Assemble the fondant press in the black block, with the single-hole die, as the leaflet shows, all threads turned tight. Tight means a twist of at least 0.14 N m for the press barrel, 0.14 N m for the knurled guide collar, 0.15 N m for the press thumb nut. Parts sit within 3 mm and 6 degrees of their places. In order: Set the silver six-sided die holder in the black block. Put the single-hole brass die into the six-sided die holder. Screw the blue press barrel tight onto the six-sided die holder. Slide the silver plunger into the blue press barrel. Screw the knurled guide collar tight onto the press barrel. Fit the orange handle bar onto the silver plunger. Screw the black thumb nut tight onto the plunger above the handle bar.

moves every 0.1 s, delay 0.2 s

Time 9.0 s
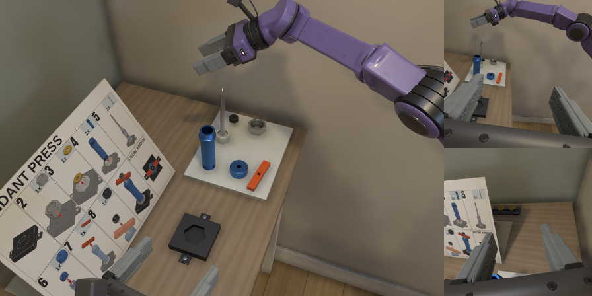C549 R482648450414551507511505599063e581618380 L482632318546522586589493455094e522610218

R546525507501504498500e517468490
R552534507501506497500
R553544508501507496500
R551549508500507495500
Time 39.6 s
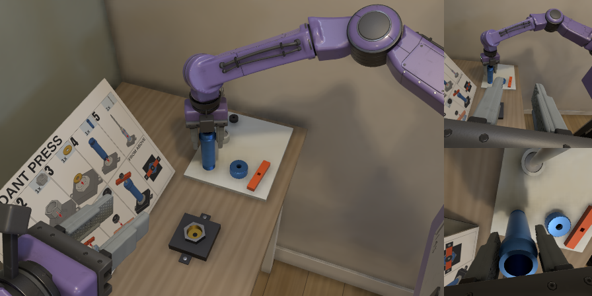C549 R487694427500600500600500507043e566612419 L468607321545531584588500453042e508583221

hold
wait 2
R500487500500500500494
R500475499500499500500
R499464496501496500500
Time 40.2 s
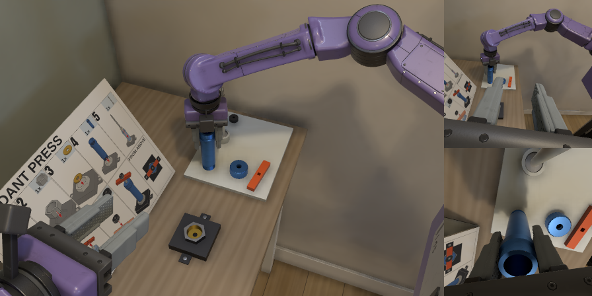C549 R487694427500600500600500507041e566612419 L468607321545531584588500453042e507583221

R500464490500490500500
R497471474500472500500
R495481458500454500500e499494497
R494492448500440500500e494503497
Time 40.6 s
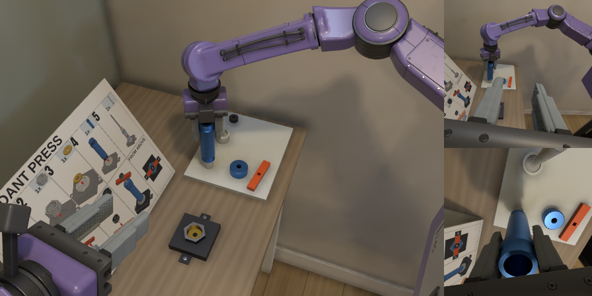C549 R486684425500600500599500511041e567607419 L468607321545531584588500453042e507583221

R494497449500435500500e493507497
R495500452499433500500e491509496
R495502454499432500500e490511495
R495503454499432500500e489514494
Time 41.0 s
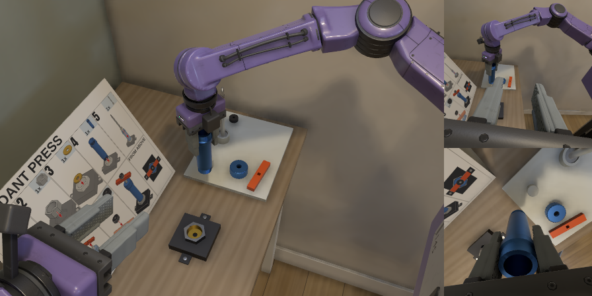C549 R485679410500600501573499569041e566606418 L468607321545531584588500453042e508583221

R495504454499433500500e487515492
R494507451499433500500e485516489
R494509450500436500500e482517486
R495513456500448500500
